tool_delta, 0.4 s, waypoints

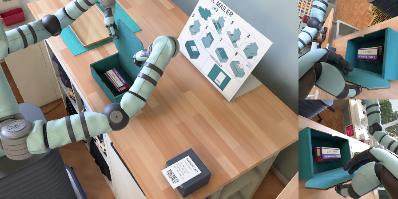R -14 925 920, 13 94 31, -92 0 39, 31, tips 13 20 104, 18 61 105, 3 64 105. L -142 926 1116, 34 94 -1, 2 1 100, 31, tips 13 -19 104, 17 -61 105, 4 -64 105. Base. Camera 1108, 0 78 63, 100 0 0

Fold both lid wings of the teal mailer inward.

R510507497516499543469t503528490i499480495m500488497 L509492497484500456469t502477493i500516495m500510498 B500500500
